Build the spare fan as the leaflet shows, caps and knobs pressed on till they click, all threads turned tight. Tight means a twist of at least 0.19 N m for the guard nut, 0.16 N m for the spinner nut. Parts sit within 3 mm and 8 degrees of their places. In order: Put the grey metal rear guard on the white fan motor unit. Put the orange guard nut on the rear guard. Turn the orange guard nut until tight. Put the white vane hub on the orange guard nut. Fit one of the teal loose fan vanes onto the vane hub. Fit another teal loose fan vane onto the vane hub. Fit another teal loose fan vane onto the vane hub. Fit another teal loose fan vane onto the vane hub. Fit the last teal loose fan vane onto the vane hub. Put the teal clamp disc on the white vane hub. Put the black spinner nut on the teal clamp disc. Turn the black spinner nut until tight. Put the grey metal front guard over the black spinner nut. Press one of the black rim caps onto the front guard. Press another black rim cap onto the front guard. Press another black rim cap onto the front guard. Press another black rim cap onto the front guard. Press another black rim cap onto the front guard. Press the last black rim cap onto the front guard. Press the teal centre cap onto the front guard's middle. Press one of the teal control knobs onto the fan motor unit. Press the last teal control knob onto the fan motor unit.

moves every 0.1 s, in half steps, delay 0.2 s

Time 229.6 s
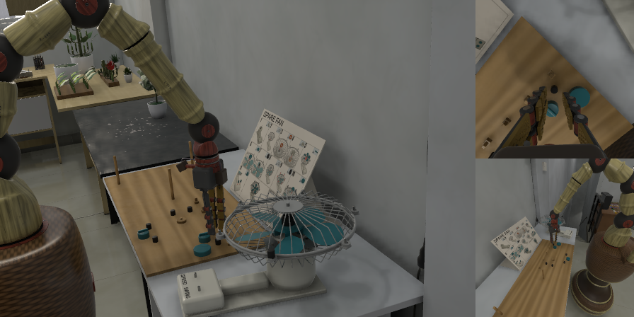C520 R472671597500600500461500408029e413517575

hold
hold
hold
R501512498502480499500
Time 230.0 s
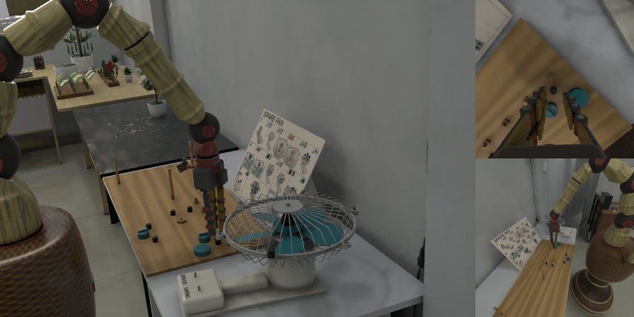C520 R472671596500600500460500408028e414517574

R505528495502464499500
R502538493500470500500
R501534496500488500472
R498520499
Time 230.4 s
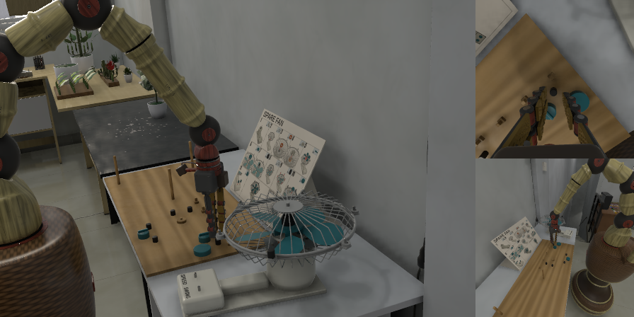C520 R473675596500600500475500403028e417520575

hold
hold
hold
hold
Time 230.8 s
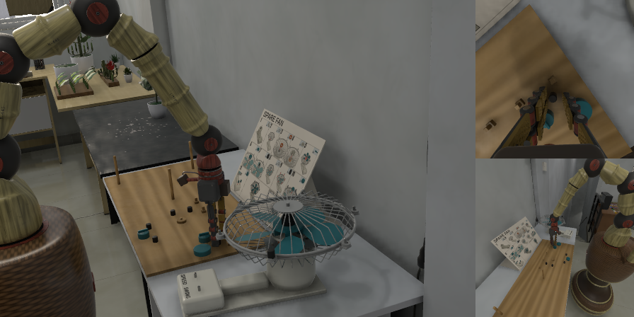C520 R473679596500600500477500403027e418522575

hold
hold
hold
hold
